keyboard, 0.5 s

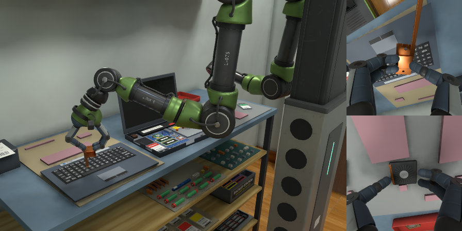R 262 561 1572, 1 100 0, -74 0 -68, 52, tips 0 -35 133, 12 34 134, -12 34 134. L -257 477 927, 0 100 0, -95 0 -30, 19, tips 0 18 129, 12 -17 131, -12 -17 131. Base. Camera 1441, 1 36 93, 100 -2 0

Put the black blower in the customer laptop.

R> f11 L> x15
